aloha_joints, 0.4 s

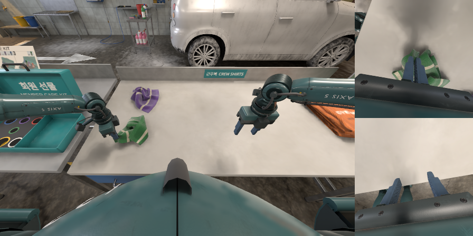R joints 109 61 -122 116 -89 72 -128, 402 -274 986, 1 0 -100, 2 -100 0, 60. L joints 94 55 -121 100 -93 62 -20, 442 299 894, 0 0 -100, 91 41 0, 4. Torso joints 466. Base. Head 0 48. Camera 108 0 1392, 67 0 -74, 0 -100 0
[1.638, 0.957, -2.116, 1.749, -1.624, 1.084, -0.355, 0.04, 1.898, 1.059, -2.127, 2.030, -1.551, 1.253, -2.234, 0.55, 0.466, 0.000, 0.000, 0.000, 0.000, 0.837]

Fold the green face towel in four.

[1.742, 0.975, -2.055, 1.814, -1.591, 1.189, -0.379, 0.00, 1.898, 1.058, -2.127, 2.029, -1.552, 1.252, -2.235, 0.55, 0.466, 0.000, 0.000, 0.000, -0.003, 0.836]
